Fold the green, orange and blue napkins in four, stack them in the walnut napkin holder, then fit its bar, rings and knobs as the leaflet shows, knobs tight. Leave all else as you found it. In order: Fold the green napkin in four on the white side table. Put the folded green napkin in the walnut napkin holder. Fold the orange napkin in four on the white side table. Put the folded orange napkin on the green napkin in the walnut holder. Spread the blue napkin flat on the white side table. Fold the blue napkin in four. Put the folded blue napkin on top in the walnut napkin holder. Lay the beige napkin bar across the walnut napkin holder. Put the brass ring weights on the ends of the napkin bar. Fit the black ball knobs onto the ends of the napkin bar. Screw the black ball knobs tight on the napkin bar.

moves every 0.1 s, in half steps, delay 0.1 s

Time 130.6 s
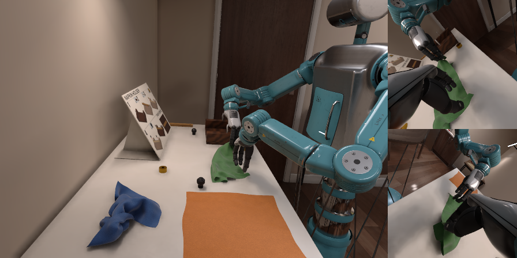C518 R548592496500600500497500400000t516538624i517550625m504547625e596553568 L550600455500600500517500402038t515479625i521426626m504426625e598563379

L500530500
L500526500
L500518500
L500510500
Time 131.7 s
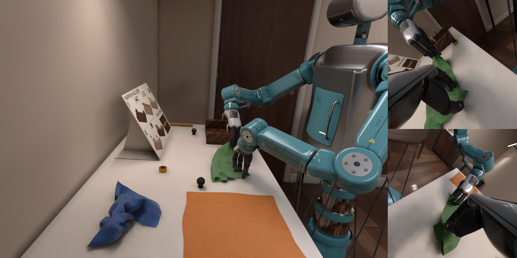C518 R548592496500600500497500400000t516538624i517550625m504547625e596553568 L550606455500600500517501401036t515479624i521428625m504428625e600564379

Lm500505500
Lt500496500i500504500m500505500
Li500504500
Lm500505500
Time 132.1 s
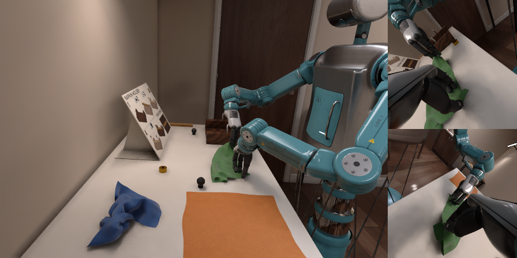C518 R548592496500600500497500400000t516538624i517550625m504547625e596553568 L550606455500600500517500401029t515476624i521432625m504433625e599564379

Lt500496500i500504500m500505500
hold
Lt500496500i500503500m500505500
Lt499495500i500503500m500505500
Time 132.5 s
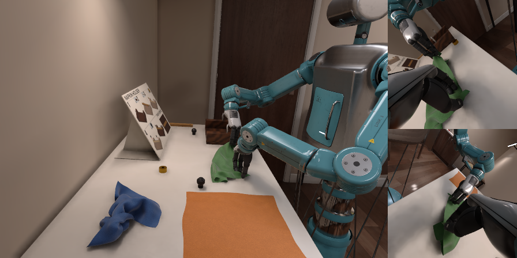C518 R548592496500600500497500400000t516538624i517550625m504547625e596553568 L550606455500600500517500401022t516474624i521436625m504439625e599564379

Li500503500
Lt499494500i500503501m500505500
Lt500493500i500503501m500505500
Li500504500m500505500
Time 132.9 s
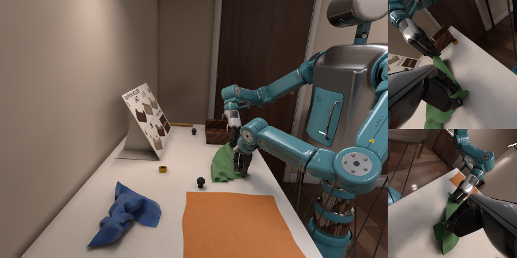C518 R548592496500600500497500400000t516538624i517550625m504547625e596553568 L550606455500600499517499401016t515473625i521440625m504443625e599564379

Lt500493500i500505500m500505500
Lt500492499i500505500m500506500
Lt500492499i500505500m500506500
Lt500491499i500506500
